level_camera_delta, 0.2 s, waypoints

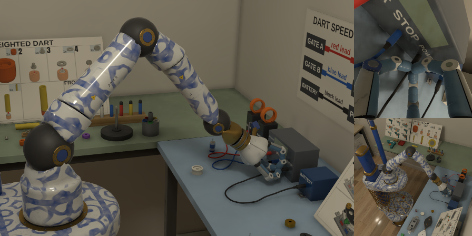R 315 691 1351, 77 63 13, 43 -36 -83, 1, tips 0 -11 132, 5 2 129, -8 5 133. Base. Camera 722, 1 37 93, 100 -3 0

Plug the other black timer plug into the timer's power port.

R507499501500500499499t500509495i493496496m512493491 B500500500
